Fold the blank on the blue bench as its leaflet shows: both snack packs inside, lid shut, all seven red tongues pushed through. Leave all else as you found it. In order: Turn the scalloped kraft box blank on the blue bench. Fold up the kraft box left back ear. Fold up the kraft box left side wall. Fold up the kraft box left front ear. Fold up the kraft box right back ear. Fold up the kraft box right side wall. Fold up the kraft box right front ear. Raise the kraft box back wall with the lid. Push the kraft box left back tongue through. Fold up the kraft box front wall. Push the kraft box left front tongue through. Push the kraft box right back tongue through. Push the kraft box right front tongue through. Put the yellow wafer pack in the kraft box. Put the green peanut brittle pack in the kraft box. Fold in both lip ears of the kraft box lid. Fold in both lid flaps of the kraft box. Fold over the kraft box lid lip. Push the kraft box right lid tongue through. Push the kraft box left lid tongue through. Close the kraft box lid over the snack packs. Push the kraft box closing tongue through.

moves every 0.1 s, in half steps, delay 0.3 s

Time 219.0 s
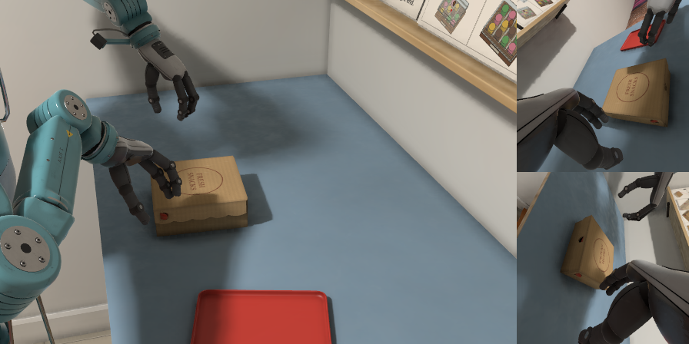C529 R459641479544588481539500592070t515504624i521589626m504590625e432610394 L456633555499600499413500549045t515483624i521423626m504423625e386574619

hold
hold
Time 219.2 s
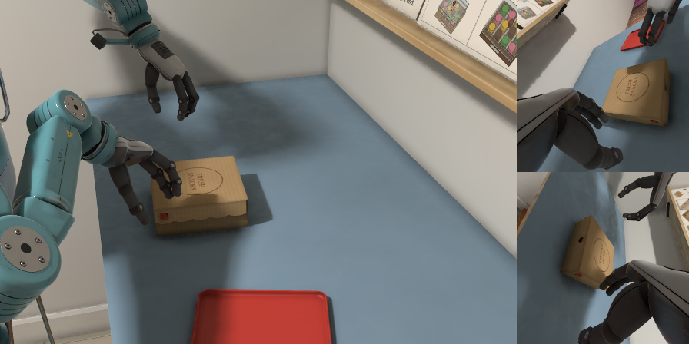C529 R459641479544588481539500592070t515504624i521589626m504590625e432610394 L456633555499600499413500549045t515483624i521423626m504423625e386574619

done
